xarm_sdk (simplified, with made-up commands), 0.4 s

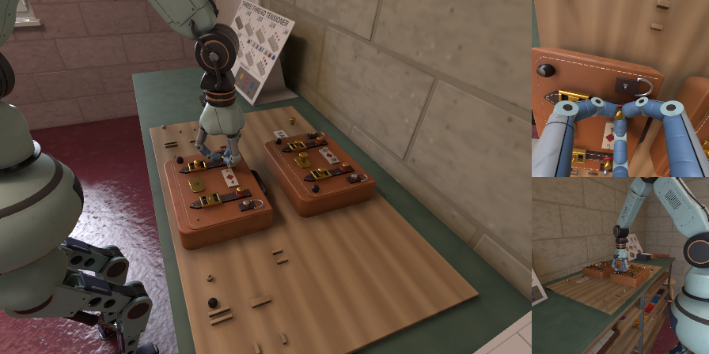R 346 -277 74, -1 0 -100, 78 -62 0, 9, tips 0 -13 132, 11 5 132, -10 6 132. Base. Camera 22 -775 503, 52 57 -63, 75 -66 3
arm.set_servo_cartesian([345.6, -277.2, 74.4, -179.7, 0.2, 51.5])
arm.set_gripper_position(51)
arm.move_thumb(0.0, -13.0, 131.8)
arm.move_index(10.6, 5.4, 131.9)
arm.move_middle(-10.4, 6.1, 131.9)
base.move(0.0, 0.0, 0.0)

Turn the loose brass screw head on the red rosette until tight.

arm.set_servo_cartesian([345.9, -276.2, 75.4, -179.9, 0.0, 2.9])
arm.set_gripper_position(0)
arm.move_thumb(0.0, -6.5, 127.8)
arm.move_index(1.0, 0.5, 125.0)
arm.move_middle(-1.1, 0.2, 124.8)
base.move(-0.1, 0.0, 0.0)
